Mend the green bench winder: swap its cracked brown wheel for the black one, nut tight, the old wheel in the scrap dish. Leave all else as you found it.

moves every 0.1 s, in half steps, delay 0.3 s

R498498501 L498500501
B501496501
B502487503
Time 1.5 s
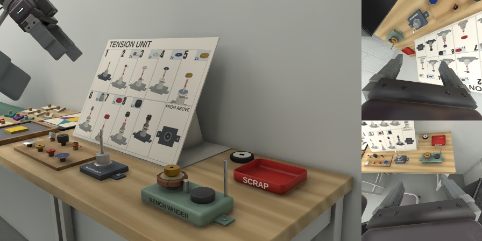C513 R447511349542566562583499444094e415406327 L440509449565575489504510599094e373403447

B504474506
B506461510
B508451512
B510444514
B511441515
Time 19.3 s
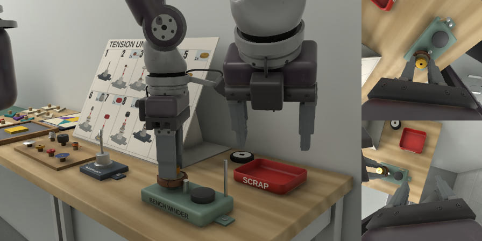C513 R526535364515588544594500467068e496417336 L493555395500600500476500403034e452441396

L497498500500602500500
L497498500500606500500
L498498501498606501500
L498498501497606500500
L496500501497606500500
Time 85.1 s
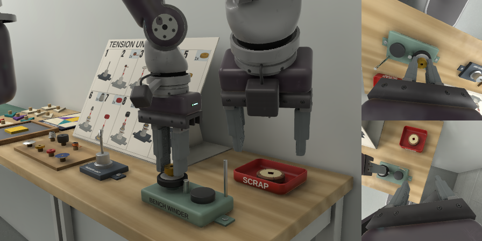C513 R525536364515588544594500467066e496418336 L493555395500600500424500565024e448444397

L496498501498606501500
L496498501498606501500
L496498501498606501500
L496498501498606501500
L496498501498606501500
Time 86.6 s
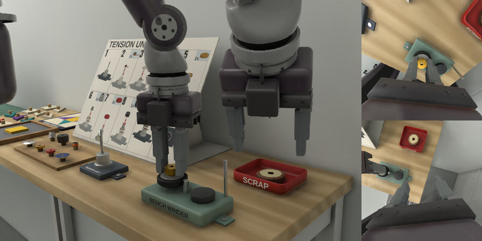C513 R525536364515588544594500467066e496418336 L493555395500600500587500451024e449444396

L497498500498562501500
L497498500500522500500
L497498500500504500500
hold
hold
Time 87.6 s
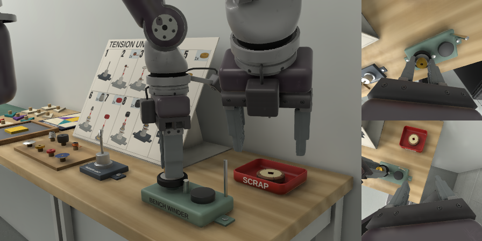C513 R525536364515588544594500467066e496418336 L493555395500600500519500402034e449444396

L498498501500456500500
L497498500502418499500
L497498500502398499500
L497498500502394499500
L497498502502394499500
L496498501500394500500
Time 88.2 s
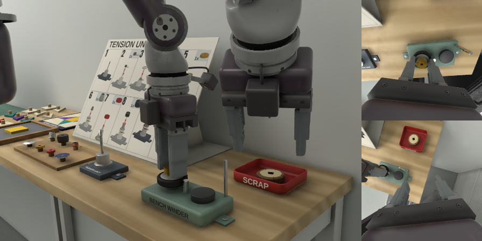C513 R525536364515588544594500467066e496418336 L493555395500600501556500417034e449444396

L497498500500394500500
L497498500502394499500
L497498500502394499500
L497498500502394499500
L497498500500396500500
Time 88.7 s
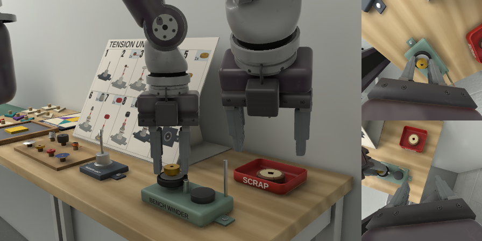C513 R525536364515588544594500467066e496418336 L493555395500600500600500501034e449444397

L497500500500396500500
L498500501501394502500
Re503500498 L498498501503394500500e494508499
L497498500502394499500
L497498500502394499500
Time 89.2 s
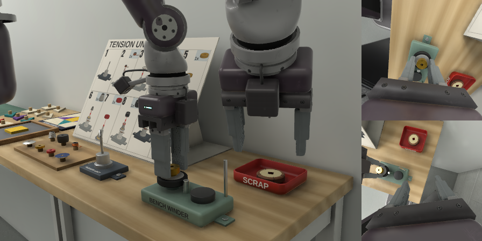C513 R525536364515588544594500467066e496418336 L493555395500600500555500583034e449444397

L497498500502394499500
L497498500502394499500
L497498500502394499500
L497498500500394500500
L497498500500394500500
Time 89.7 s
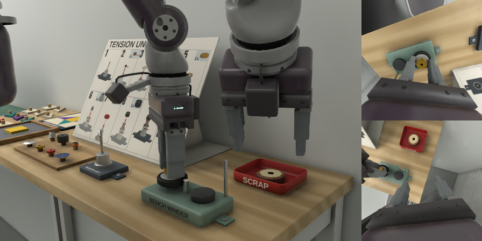C513 R524536364515588544594500467066e496418336 L493555395500600501461499592034e448445396

L497498502502394499500
L496498501502394499500
L497498500502396499500
L497498500502396499500
L497498500502394499500
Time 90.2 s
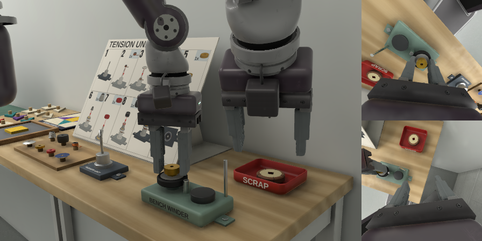C513 R525536364515588544594500467066e497418336 L493555395499600500404499528034e448445397

L497498500502394499500
L497498500502402499500
L497498500502438499500
L497498500500476500500
hold
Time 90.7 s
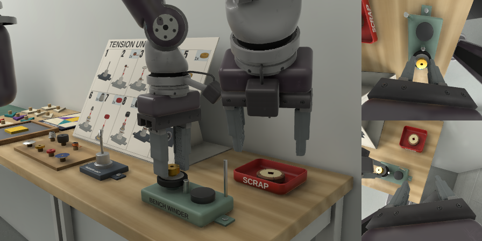C513 R525536364515588544594500467066e496418336 L493555395500600500429500429034e448445397

L498498501500500500466
hold
hold
hold
L497500500500508500500
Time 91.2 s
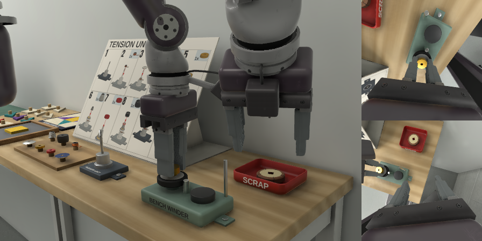C513 R525536364515588544594500467066e496418336 L493555395500600500444500417024e448445397

L497500500500544500500
L497500500499584498500
L497500500497602500500
L497500500498606501500
L497500500498606501500
L497500500498606501500
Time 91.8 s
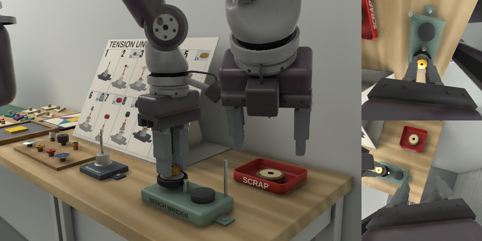C513 R524536364515588544594500467066e497418336 L493555395500600501421500439024e448445397

L497500500498606501500
L497500500498606501500
L496500501497606502500
L496500501497606502500
L496500501500604503500
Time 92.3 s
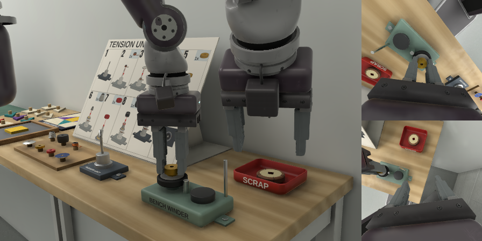C513 R524536364515588544594500467066e497418336 L493555395501600501402500522024e448445396

L496500501500604500500
L496500501498606501500
L496500501500608503500
L496500501498606501500
L496500501498606501500
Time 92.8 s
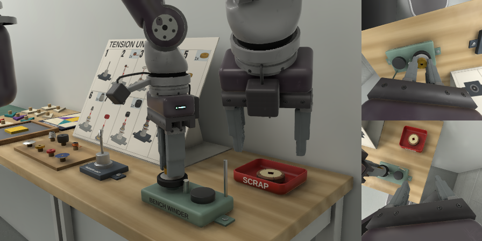C513 R525536364515588544594500467066e496418336 L493555395500600500464500593024e448445397

L496500501498606501500
L496500501498606501500
L496500501498606501500
L496500501498606501500
L496500501498606501500
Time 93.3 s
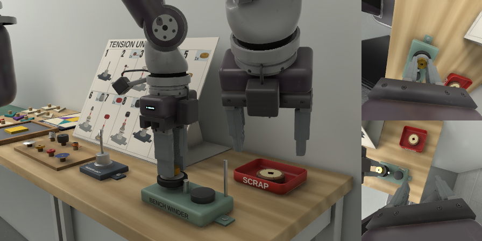C513 R525536364515588544594500467066e496418336 L493555395500600501558499582024e448445397

L496500501498606501500
L496500501498606501500
L496500501500606503500
L496500501500606503500
L496500501498606501500
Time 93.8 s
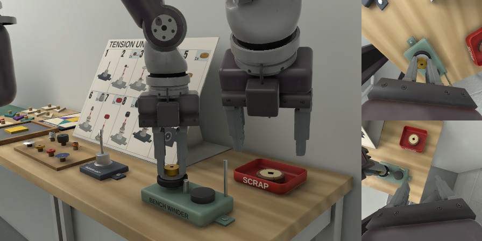C513 R524536364515588544594500467066e497418336 L493555395501600501599499488024e448445397

L496500501498606501500
L496500501498598501500
L497500500498562501500
hold
L497498500500504500500
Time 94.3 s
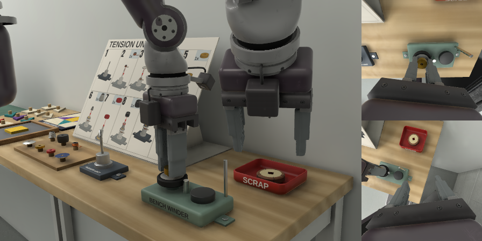C513 R525536364515588544594500467066e496418336 L493555395500600500545500411024e448445397

hold
hold
L497498500500500500510
hold
hold
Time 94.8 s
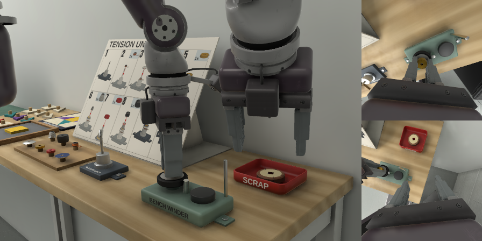C513 R525536364515588544594500467066e496418336 L493555395500600500518500402024e448445397

L498498501
L498498501500492500500
L498498501500456500500
L497498500502416499500
L497498500502398499500
L497498500502394499500
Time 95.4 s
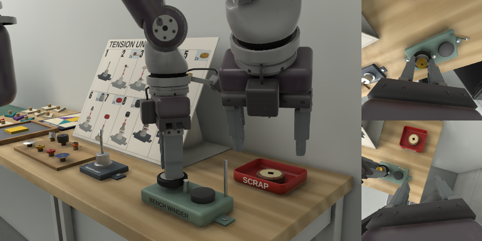C513 R525536364515588544594500467066e496418336 L493555395500600500520500402034e449445397

L497498500502394499500
L497500500502394499500
L497500500500394500500
L497498500500394500500
L498496501502394499500
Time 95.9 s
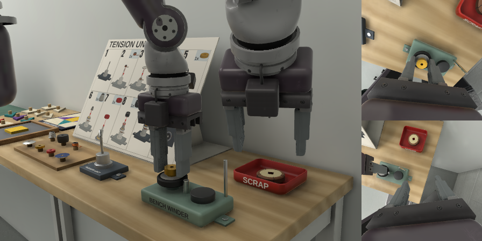C513 R524536364515588544594500467066e496418336 L493555395500600501589500454034e448445396

L497498500502396499500
L496498501500396500500
L496498501500394500500
L498498501502394499500
L497498500503394500500
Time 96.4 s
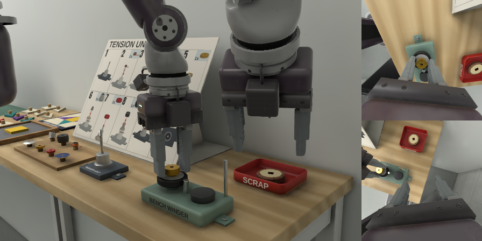C513 R525536364515588544594500467066e496418336 L493555395500600501588499548034e448445396

L497498500500394500500
L497498500502402499500
L497500500502438499500
L497498500500476500500
hold
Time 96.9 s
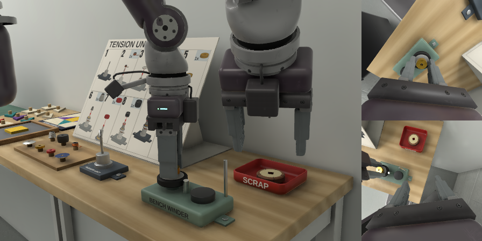C513 R525536364515588544594500467066e496418336 L493555395500600501519499598034e449445397

L498498501500500500466
hold
hold
hold
L497498500500508500500
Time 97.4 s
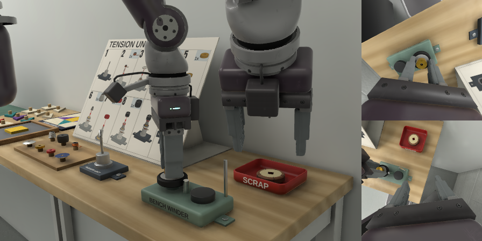C513 R525536364515588544594500467066e496418336 L493555395500600501480499598026e449445397

L497498500500544500500
L497498500497584500500
L497498500497602500500
L497498500498606501500
L497498500498606501500
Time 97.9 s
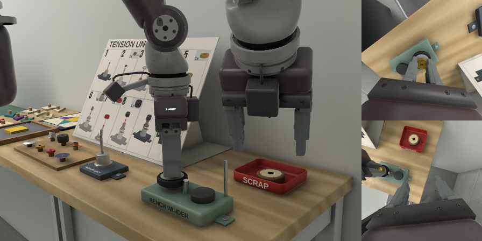C513 R525536364515588544594500467066e497418336 L493555395500600501503499600024e449445396

L497498500498606501500
L497498500498606501500
L497498500498606501500
L497498500497606502500
L497498500497606502500
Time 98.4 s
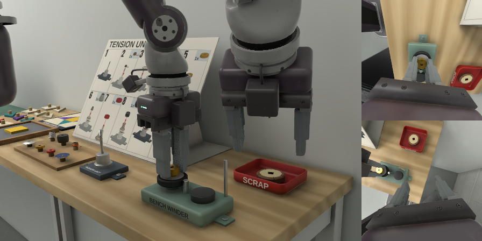C513 R524536364515588544594500467066e496418336 L493555395500600501579499562024e449445396

L497498500498606501500
L496498501498606501500
L496498501498606501500
L496498501498606501500
L496498501498606501500
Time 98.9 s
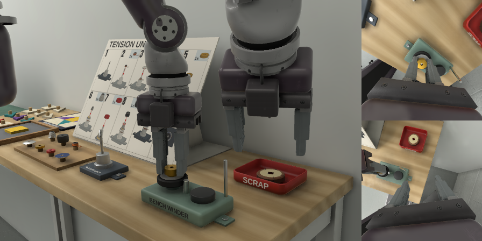C513 R525536364515588544594500467066e497418336 L493555395500600501591500459024e449445396

L496498501498598501500
L496498501498564501500
hold
hold
hold
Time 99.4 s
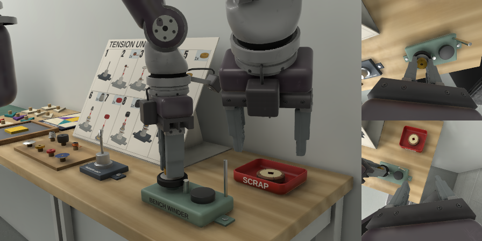C513 R525536364515588544594500467066e496418336 L493556395500600500525500403026e449444397

L498498501502502499519
hold
L497498500500502500500
hold
L497490500
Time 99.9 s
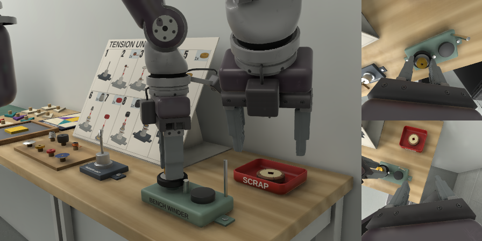C513 R525536364515588544594500467066e496418336 L493556395500600500520500402045e449445397

L497474500
L494450502500498497500
L487430507502494496503
L471424518502486489509
L447430533501474482500
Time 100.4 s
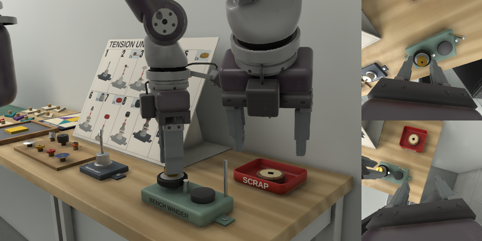C513 R525536364515588544594500467066e497418336 L493552395500600500519500402045e448443397

L430442543501464474507
L422452549500460470500
L422458549498462470507
L427462546496464474500
L440470536496470478500
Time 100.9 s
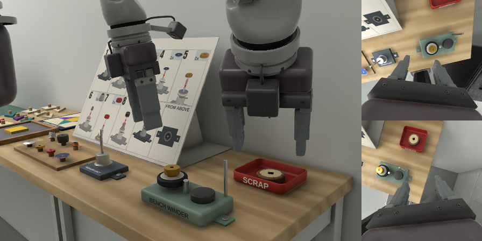C513 R524536364515588544594501467066e497418336 L482534403517599503539496408061e434423400

L457478526495478484500
L473486517497486490500
hold
L497498502500500500503
hold
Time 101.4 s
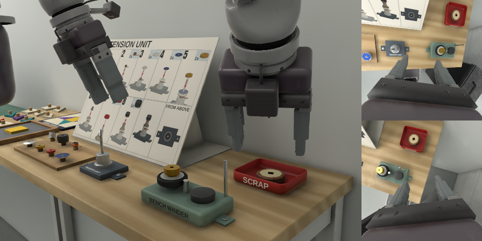C513 R524536364515588544594500467066e497418336 L467527412536593506559483421068e413413404

hold
hold
hold
hold
hold
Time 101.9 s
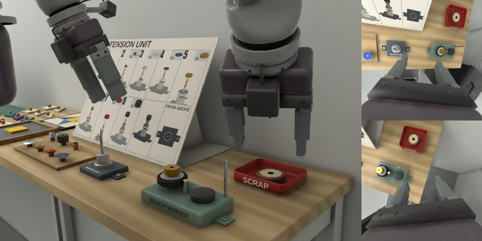C513 R525536364515588544594500467066e497418336 L466526413537593506560481422071e410413404

hold
hold
hold
hold
hold
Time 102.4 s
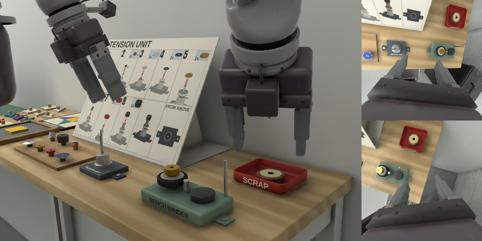C513 R524536364515588544594500467066e497418336 L466526413537593506560481422071e410413404

hold
hold
hold
hold
hold
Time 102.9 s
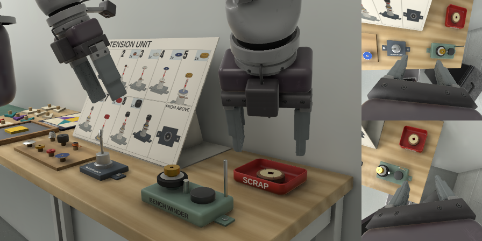C513 R524536364515588544594500467066e497418336 L466526413537593506560481422071e410413404

done
